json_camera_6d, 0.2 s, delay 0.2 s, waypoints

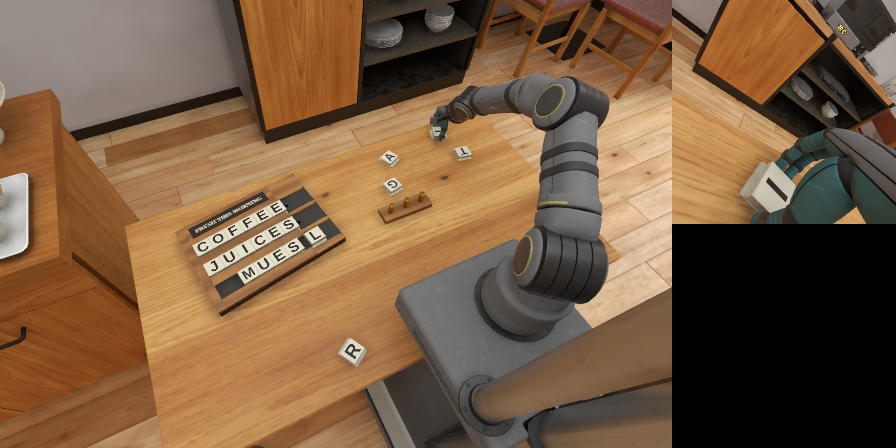R 314 -283 1115, -1 55 83, -3 -83 55, 42, tips 13 11 105, 20 66 106, 6 66 105. Base. Camera 794, 0 -55 -84
{"arm": {"position": [0.314, -0.283, 1.115], "rotation": [-0.999, 0.025, -0.023, -0.033, -0.834, 0.551], "gripper": 0.042, "thumb": [0.013, 0.011, 0.105], "index": [0.020, 0.066, 0.106], "middle": [0.006, 0.066, 0.105]}, "base": [0.000, 0.000, 0.000]}

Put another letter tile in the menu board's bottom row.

{"arm": {"position": [0.314, -0.282, 1.117], "rotation": [-1.000, 0.017, -0.017, -0.024, -0.835, 0.550], "gripper": 0.034, "thumb": [0.013, 0.015, 0.105], "index": [0.020, 0.061, 0.106], "middle": [0.006, 0.061, 0.105]}, "base": [0.000, 0.000, 0.000]}
